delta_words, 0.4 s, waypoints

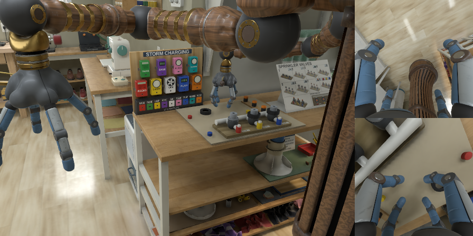R 263 547 1438, 1 100 -1, -48 1 88, 76, tips 0 -48 179, 48 0 178, 0 48 179, -48 1 179. L -293 312 551, 0 100 0, -65 1 76, 195, tips 0 110 179, 110 0 179, 0 -110 179, -110 0 179. Camera 639, 0 41 91, 100 0 0

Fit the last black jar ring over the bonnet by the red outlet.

R left 75 down 24 away 30 ccw 38 tipleft 1 close 1t500500500i500500500m501499500r500500500 L right 0 tipaway 0
